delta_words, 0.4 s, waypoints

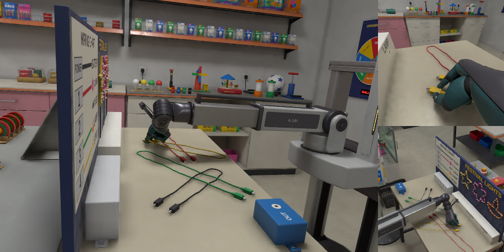R -144 341 1150, -52 82 26, 45 0 89, 0, tips 16 37 122, 16 60 122, 6 34 81, -8 30 74, -17 32 64. Base. Camera 363, 2 23 97, 100 -7 0

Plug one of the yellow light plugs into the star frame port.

R right 3 up 26 near 2 tipaway 0t501509497i501495499m500498494r500498494l501499496 B500500500
